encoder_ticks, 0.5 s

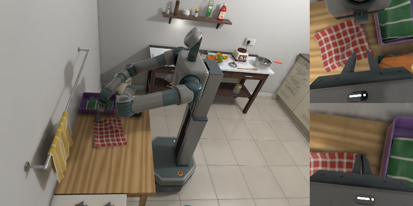R joints 63 7 -82 72 49 -71 -116, 713 59 22, 31 13 -94, 5 -99 -12, 5. L joints 85 20 -114 116 55 -78 106, 542 58 79, 32 6 -95, 1 -100 -6, 40. Torso joints 786. Base. Camera 486 1224 1238, -14 -75 -65, -99 7 13
2761,2131,1121,2864,2611,1241,730,5,3012,2272,756,3370,2676,1163,3249,40,786,0,0,2048

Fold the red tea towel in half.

2760,2131,1120,2863,2611,1241,730,7,3076,2399,735,3403,2722,1309,2966,40,786,0,0,2048
